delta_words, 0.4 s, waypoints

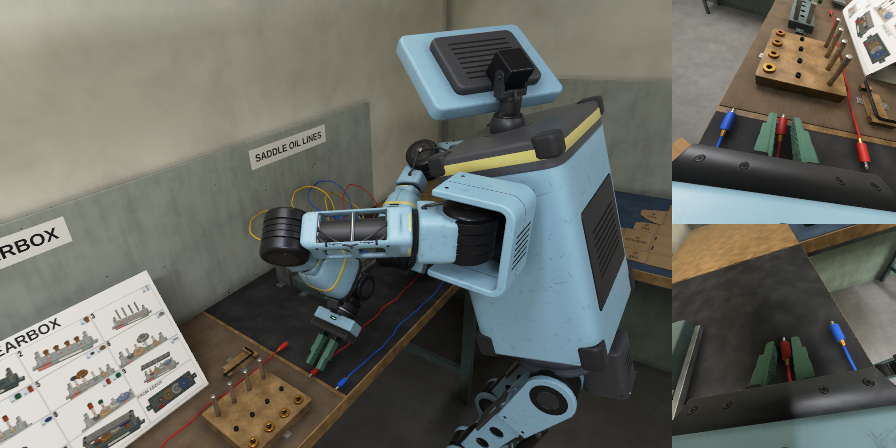R 219 732 1166, 55 57 61, 74 1 -67, 21. L -103 732 773, -51 57 -64, -77 1 63, 21. Base. Camera 760, -3 44 90, 100 8 0

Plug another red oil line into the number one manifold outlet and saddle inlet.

R left 1 down 11 tipaway 0 L down 12 tipaway 0 B500500500
